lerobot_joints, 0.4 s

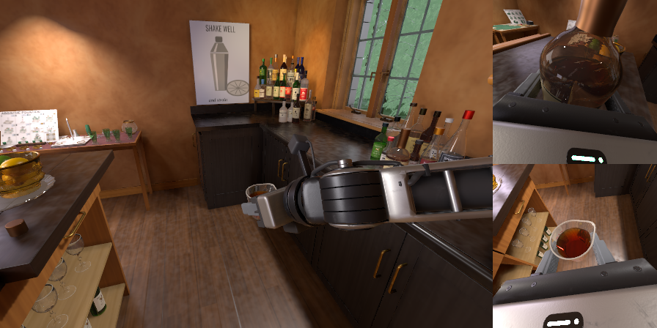R joints 109 39 -106 124 42 -52 -102, 494 -28 143, 73 42 -54, 50 -86 1, 54. L joints 96 89 -111 85 -6 -35 -84, 513 691 125, 76 63 -14, 61 -78 -15, 92. Torso joints 482. Base. Head 0 24. Camera 133 1 389, 91 0 -41, 0 -100 0
{"right_j1.pos": 108.6, "right_j2.pos": 38.9, "right_j3.pos": -105.8, "right_j4.pos": 124.0, "right_j5.pos": 42.4, "right_j6.pos": -52.2, "right_j7.pos": -102.0, "right_grip.pos": 49, "left_j1.pos": 95.7, "left_j2.pos": 88.5, "left_j3.pos": -111.0, "left_j4.pos": 84.7, "left_j5.pos": -6.0, "left_j6.pos": -35.4, "left_j7.pos": -83.8, "left_grip.pos": 84, "t1.pos": 481.6, "forward.pos": 0.0, "left.pos": 0.0, "turn_left.pos": 0.0, "pan.pos": 0.1, "tilt.pos": 24.0}

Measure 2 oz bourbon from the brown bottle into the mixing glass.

{"right_j1.pos": 109.0, "right_j2.pos": 39.1, "right_j3.pos": -106.0, "right_j4.pos": 124.2, "right_j5.pos": 42.7, "right_j6.pos": -52.1, "right_j7.pos": -101.9, "right_grip.pos": 44, "left_j1.pos": 102.4, "left_j2.pos": 80.4, "left_j3.pos": -122.8, "left_j4.pos": 60.4, "left_j5.pos": 2.4, "left_j6.pos": -23.5, "left_j7.pos": -75.6, "left_grip.pos": 74, "t1.pos": 480.4, "forward.pos": 0.0, "left.pos": 0.1, "turn_left.pos": 0.0, "pan.pos": 0.1, "tilt.pos": 24.0}
